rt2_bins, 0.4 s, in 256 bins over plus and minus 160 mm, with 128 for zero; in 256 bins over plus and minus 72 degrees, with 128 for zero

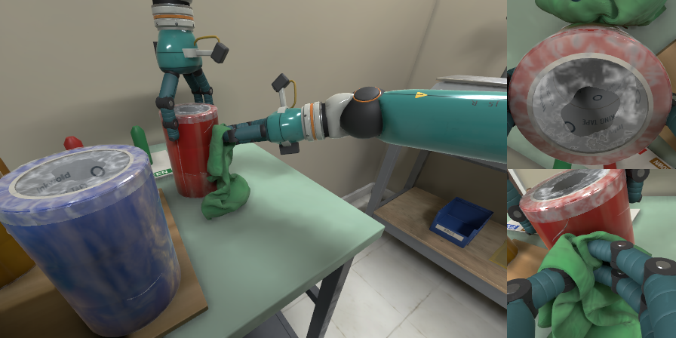R 568 35 125, 34 90 -26, 88 -40 -24, 0, tips 0 -10 144, 12 5 145, -12 5 145. L 591 105 147, 1 0 -100, -96 29 -1, 98, tips 0 58 145, 12 -57 146, -12 -57 146. Base. Head -2 30. Camera 198 -3 265, 87 -3 -50, -3 -100 0

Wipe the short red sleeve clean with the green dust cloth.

0 127 128 73 128 128 128 255 128 128 128 128 128 128 128 128 128 128 128 128 128 129 184 88 128 128 128 128 128 128 128 128 128 128 128 128 128 128
